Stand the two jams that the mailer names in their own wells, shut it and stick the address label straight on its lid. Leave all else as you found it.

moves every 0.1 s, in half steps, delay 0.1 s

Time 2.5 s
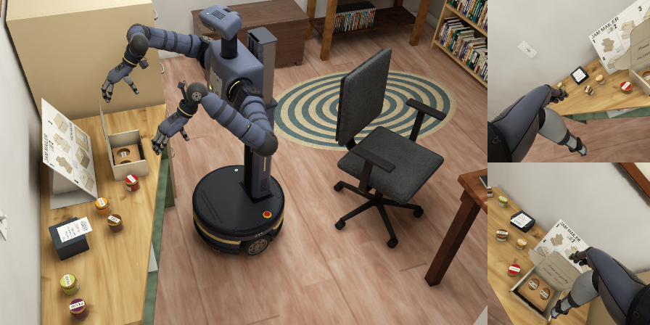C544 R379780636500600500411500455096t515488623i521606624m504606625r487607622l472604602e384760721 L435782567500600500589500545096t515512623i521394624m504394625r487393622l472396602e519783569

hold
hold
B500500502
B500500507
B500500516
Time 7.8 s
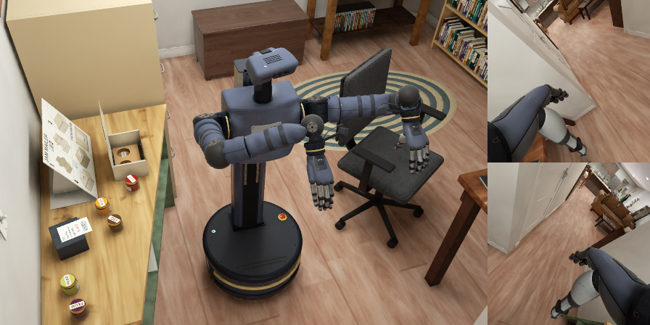C544 R563780508500600500527500404096t515488623i521606624m504606625r487607622l472604602e480760531 L641782550500600500473499596096t515512623i521394624m504394625r487393622l472396602e655783633

B499500494
B499500487
R499500497 B500500479
L499502493 B500500472
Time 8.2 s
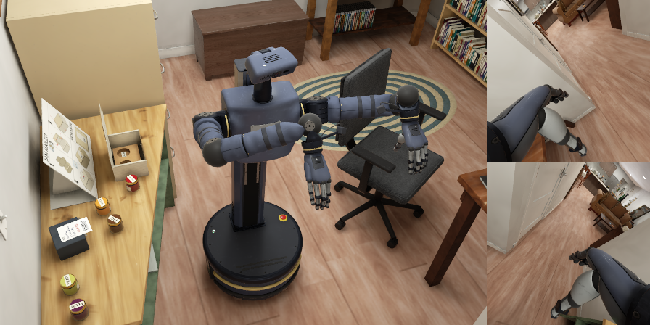C544 R558779508500600500523500403096t515488623i521606624m504606625r487607622l472604602e476760533 L637781547500600500476500597096t515512623i521394624m504394625r487393622l472396602e655783628

R497500496 B500500466
B500500460
R496498503 L496498503 B500500454
B500500448
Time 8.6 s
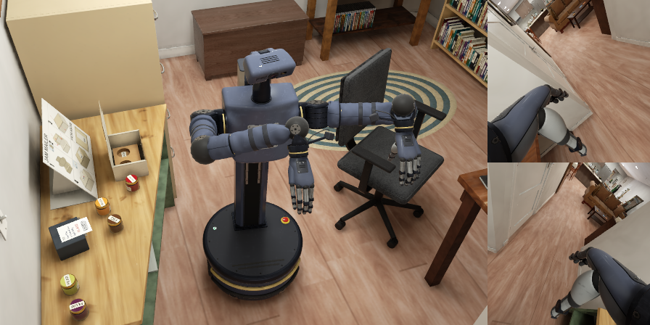C544 R540779503500600500510500401096t515488623i521606624m504606625r487607622l472604602e464760538 L624781531500600500490500599096t515512623i521394624m504394625r487393622l472396602e653783612

L497500496 B500500442
B500500437
R497500501 B500500433
B500500429
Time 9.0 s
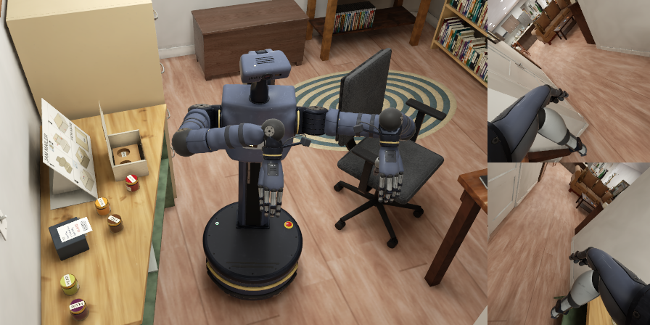C544 R518780500500600500494500400096t515488623i521606624m504606625r487607622l472604602e447760548 L605781514500600500506500600096t515512623i521394624m504394625r487393622l472396602e646783587

B500500425
R498500499 B500500422
B500500419
B500500417
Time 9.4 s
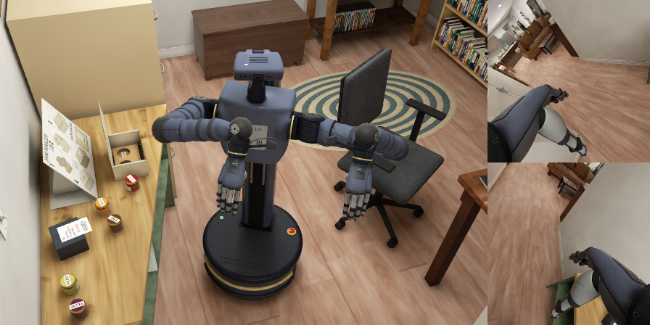C544 R486780503500600500471500404096t515488623i521606624m504606625r487607622l472604602e429760566 L575782496500600500529500596096t515512623i521394624m504394625r487393622l472396602e631783558

L497498501 B500500415
B500500414
B500500413
B500500413
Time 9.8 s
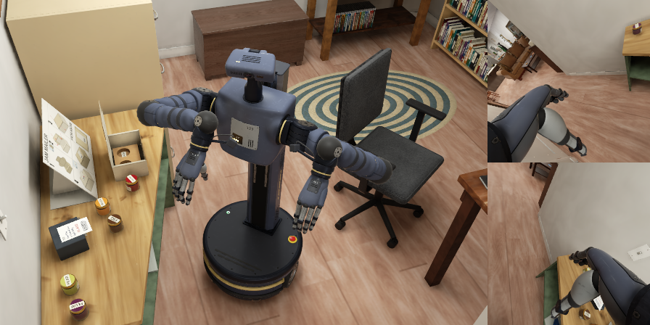C544 R454780514500600500448500414096t515488623i521606624m504606625r487607622l472604602e413760590 L537781486500600500552500586096t515512623i521394624m504394625r487393622l472396602e607783531

B500500413
B500500414
B500500416
B500500418
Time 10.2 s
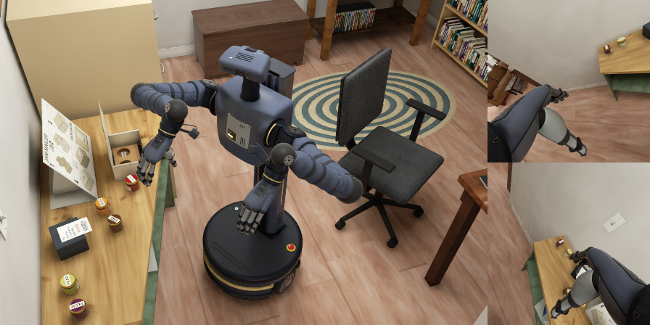C544 R425780533500600500428500430096t515488623i521606624m504606625r487607622l472604602e405760617 L498781485500600500572500570096t515512623i521394624m504394625r487393622l472396602e578783511

B500500421
L502500501 B500500424
B500500428
B500500432
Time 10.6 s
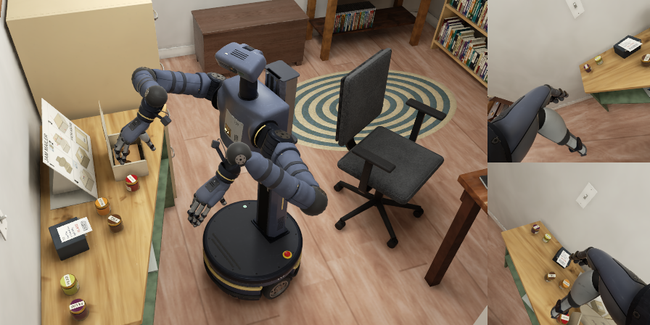C544 R402780559500600500413500450096t515488623i521606624m504606625r487607622l472604602e403760642 L461781494500600500587500550096t515512623i521394624m504394625r487393622l472396602e548783500

B500500437
B500500441
B500500447
L503500499 B500500452
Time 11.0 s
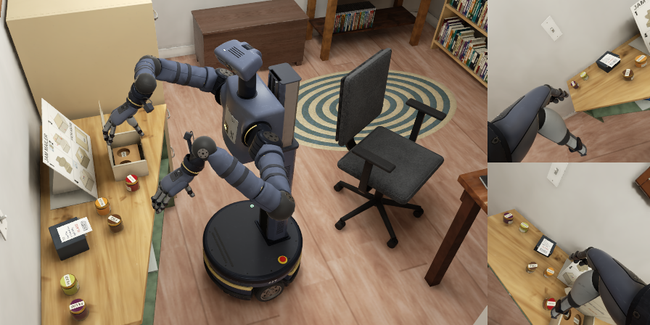C544 R391780577500600500407500464096t515488623i521606624m504606625r487607622l472604602e406760661 L440781503500600500593500536096t515512623i521394624m504394625r487393622l472396602e523783496

R503498499 B500500459
B500500465
B500500471
R501500498 L503498499 B500500477
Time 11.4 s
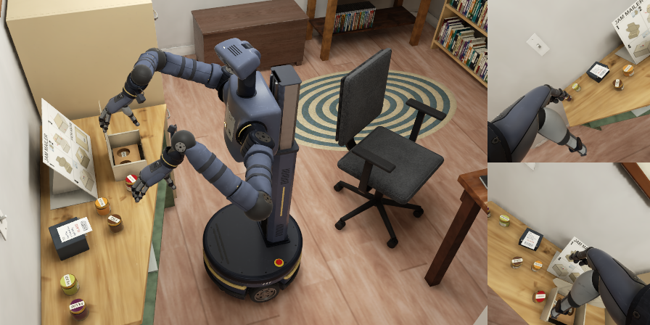C544 R386780591500600500403500475096t515488623i521606624m504606625r487607622l472604602e409760673 L426781512500600500597500525096t515512623i521394624m504394625r487393622l472396602e508783496

B500500485
R501500498 L503500499 B500500492
hold
hold
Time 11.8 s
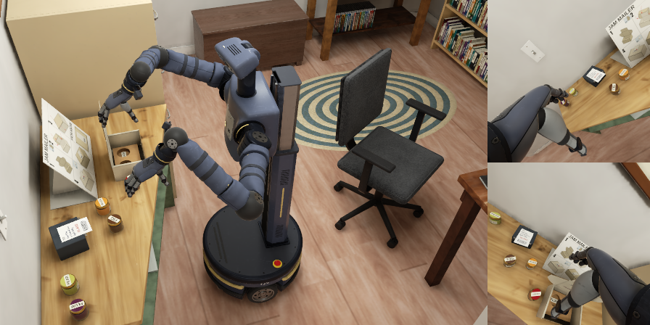C544 R384780594500600500403500477096t515488623i521606624m504606625r487607622l472604602e410760676 L423781515500600500597500522096t515512623i521394624m504394625r487393622l472396602e504783496

hold
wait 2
R501500498498500499500
R503504493495500497500
R506508483488500492500
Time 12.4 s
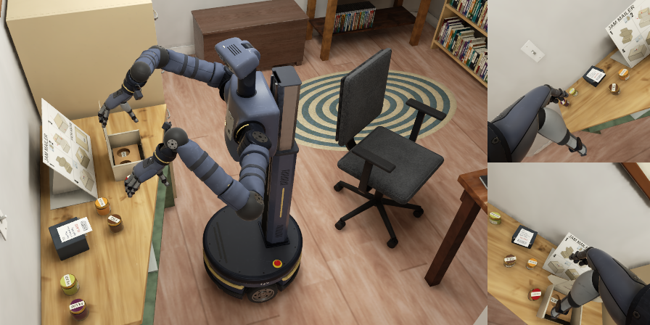C544 R385780594500600499403500477096t515488623i521606624m504606625r487607622l472604602e410761676 L423781515500600500597500523096t515512623i521394624m504394625r487393622l472396602e504783496

R509512473482500487500e496508503
R513516464476502482500e496506503
R518514458468504478500e494512504
R522514449463504471500e492520503
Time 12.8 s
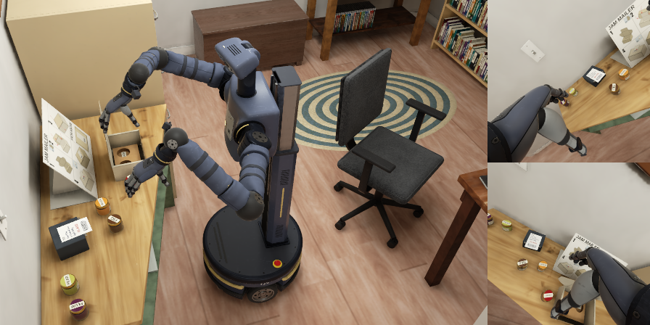C544 R387782587511598484403507478096t515488623i521606624m504606625r487607622l472604602e409763676 L423781515500600500597500523096t515512623i521394624m504394625r487393622l472396602e505783496

R529512441457506464500e490522502
R530506437454510458500e490524502
R534498434449514449500e489528504 L499500502
R534488434446518441500e488532506
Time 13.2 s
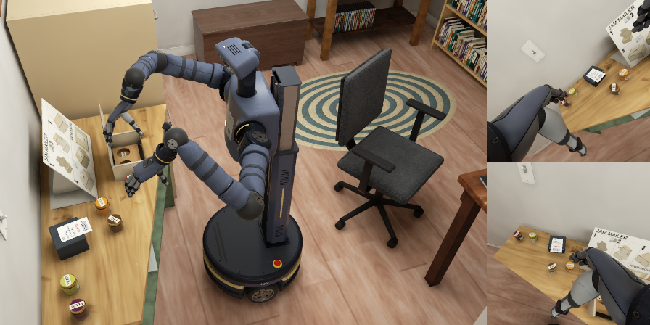C544 R395784571538578450407531478096t515488623i521606624m504606625r487607622l472604602e407768676 L423782515500600500597500523096t515512623i521394624m504394625r487393622l472396602e504783496

R531474435444520431500e489532508
R524462441442524423500e489536510 L500500500
R514452447441526414500e488542507
R499442455441528405500e488542506
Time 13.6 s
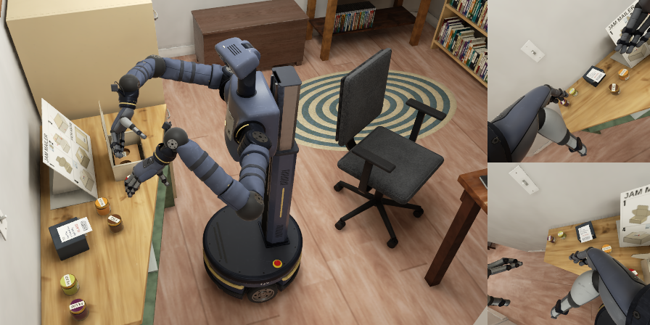C544 R401776558555532422426562473096t515488623i521606624m504606625r487607622l472604602e405775677 L423781515500600500597500523096t515512623i521394624m504394625r487393622l472396602e504783496

R479436465443530397500e490544506
R457436479445530389500e491546509
R435442493445530383500e492544507
R412454509447530379500e493548510
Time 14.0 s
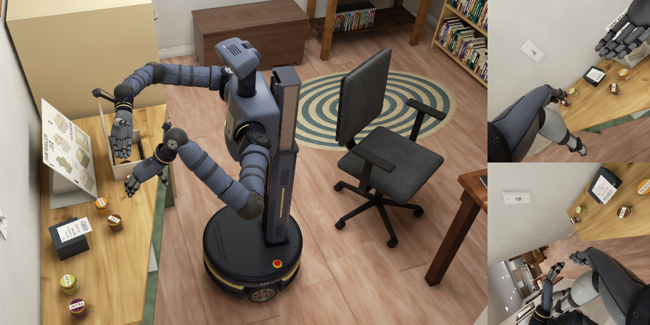C544 R395760551532460414478585452096t515488623i521606624m504606625r487607622l472604602e403784678 L423781515500600500597500523096t515512623i521394624m504394625r487393622l472396602e504783496

R394470522448530377500e494550508
R383490530447528375500e497546507
R382514532445524374500
R389540527444522371500
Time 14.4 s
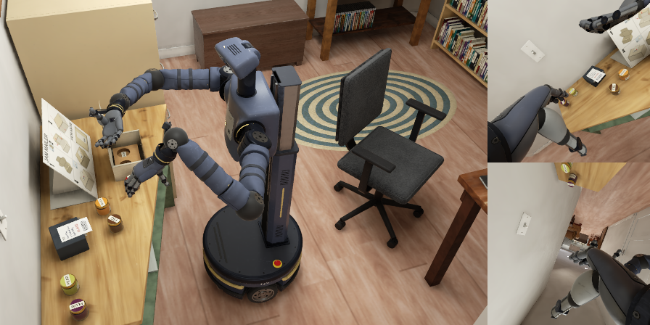C544 R370754556462432437533554422096t515488623i521606624m504606625r487607622l472604602e402793679 L423782515500600500597500523096t515512623i521394624m504394625r487393622l472396602e504783496

R406562519444520371500
R426584511445518374500e505536476
R446602505448518377500e506530474
R463614502450520383500e508532470
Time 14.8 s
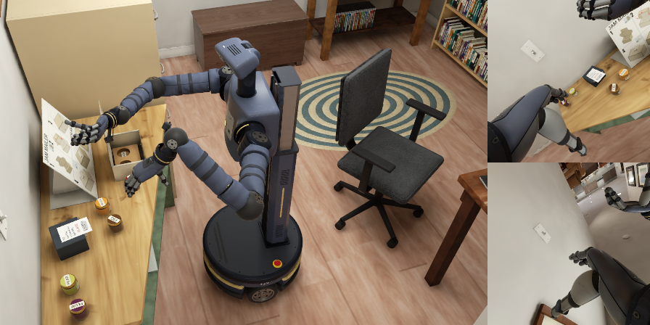C544 R349770561408478466538481409096t515488623i521606624m504606625r487607622l472604602e403801674 L423781515500600500597500523096t515512623i521394624m504394625r487393622l472396602e504783496

R477622502454522387500e508532469
R491624505457526395500e509526473
R504622506462528404500e508522475
R516616508468530414500e509524478
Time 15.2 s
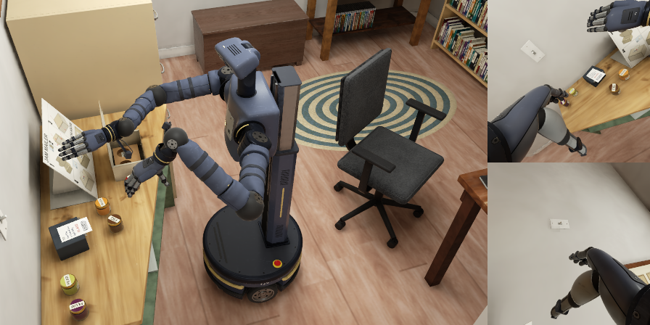C544 R345798562413544479488439422096t515488623i521606624m504606625r487607622l472604602e405807669 L423781515500600500597500523096t515512623i521394624m504394625r487393622l472396602e504783496

R524606509476530422500e510524480
R529594509480530431500e509518482
R531582508484528441500e508516484
R531570508488526452500e507514490
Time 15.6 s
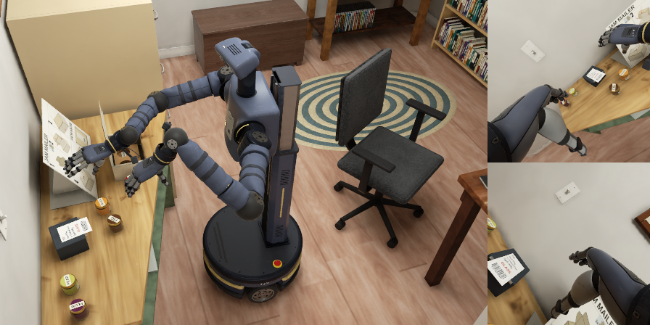C544 R351822564445581483440446441096t515488623i521606624m504606625r487607622l472604602e407812665 L423781515500600500597500523096t515512623i521394624m504394625r487393622l472396602e504783496

R529556509490522460500e505512489
R525542508495518469500e504506491
R520530505498512477500
R512518503500506487500
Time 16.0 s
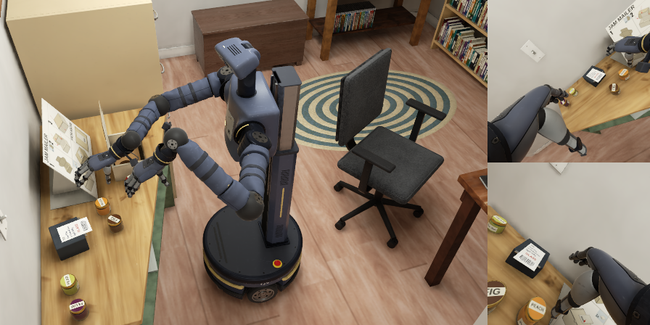C544 R358833566466593484419463455096t515488623i521606624m504606625r487607622l472604602e408814663 L423781515500600500597500523096t515512623i521394624m504394625r487393622l472396602e504783496

hold
hold
R500498500500500500500
hold
hold
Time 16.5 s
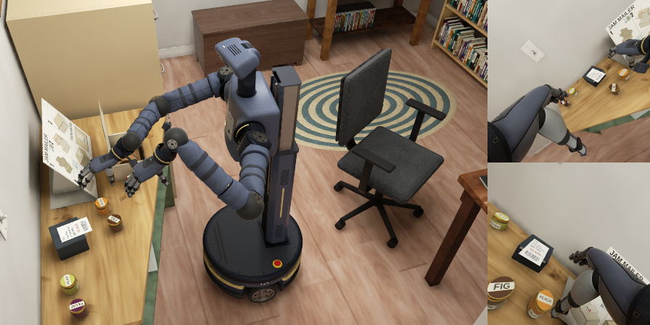C544 R359835566470594484417466456096t515488623i521606624m504606625r487607622l472604602e408814663 L423781515500600500597500523096t515512623i521394624m504394625r487393622l472396602e504783496

hold
R499500502
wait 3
R504520502500506500500t500501500r500496500l500497502
R505544503498512499500t500507502i500497501m500498500e506518496
R508570502498518499500t500502501m500497500l500498501e505510494
